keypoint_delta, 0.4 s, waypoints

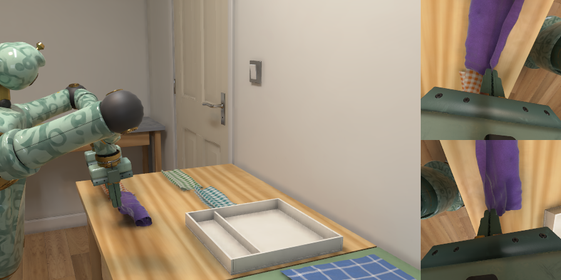R -273 444 1212, 9 99 10, 91 -13 39, 2. L -337 452 1405, 14 99 1, -91 13 -39, 2. Base. Camera 521, 0 21 98, 100 1 0

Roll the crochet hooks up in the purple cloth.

R499511499496500498504499502 L501509500491500497499500501 B500500500
